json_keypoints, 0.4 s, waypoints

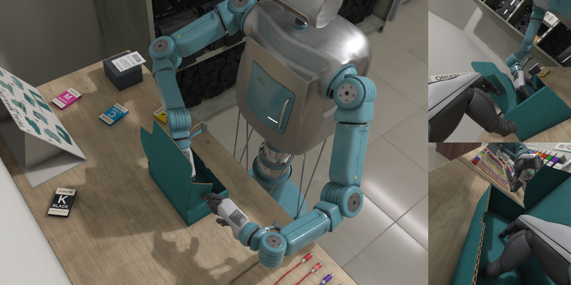R 472 24 17, 1 1 -100, 45 89 1, 52, tips 14 -1 125, 15 87 128, 6 45 63. L 504 193 115, 13 -69 -71, -13 69 -71, 47, tips 15 -4 124, 15 -87 125, 6 -43 74. Base. Camera 919 648 1169, -42 -48 -77, -79 61 5
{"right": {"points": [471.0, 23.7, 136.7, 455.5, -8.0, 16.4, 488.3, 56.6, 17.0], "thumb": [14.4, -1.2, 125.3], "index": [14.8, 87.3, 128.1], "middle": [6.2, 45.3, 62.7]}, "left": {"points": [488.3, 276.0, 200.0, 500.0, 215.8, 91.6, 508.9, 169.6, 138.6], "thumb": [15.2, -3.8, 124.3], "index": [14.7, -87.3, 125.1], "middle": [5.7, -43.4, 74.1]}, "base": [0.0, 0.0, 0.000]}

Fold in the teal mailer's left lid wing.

{"right": {"points": [470.2, 20.1, 120.7, 457.2, -5.7, 0.7, 483.4, 45.5, 0.7], "thumb": [16.0, 8.0, 126.5], "index": [15.7, 85.7, 127.8], "middle": [6.2, 45.4, 62.7]}, "left": {"points": [488.2, 268.0, 199.2, 499.2, 208.0, 90.4, 507.9, 161.1, 138.1], "thumb": [15.2, -3.9, 124.3], "index": [15.7, -90.3, 126.1], "middle": [5.7, -43.4, 74.2]}, "base": [-0.1, 0.0, 0.000]}
